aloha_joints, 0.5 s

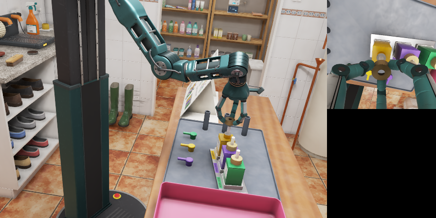R joints -7 36 75 42 -108 101, 550 125 185, 0 0 -100, 18 -98 0, 33, tips 0 -24 152, 20 12 152, -23 13 152. Torso joints 828. Base. Camera 885 -862 692, -49 76 -44, 82 57 7
[-0.115, 0.627, 1.304, 0.739, -1.887, 1.758, 0.22, 0.000, -0.024, 0.152, 0.020, 0.012, 0.152, -0.023, 0.013, 0.152, 0.828, 0.000, 0.000, 0.000]

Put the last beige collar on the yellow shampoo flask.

[-0.120, 0.641, 1.250, 0.736, -1.899, 1.676, 0.12, 0.000, -0.016, 0.149, 0.010, 0.006, 0.148, -0.012, 0.007, 0.148, 0.828, 0.000, 0.000, 0.000]
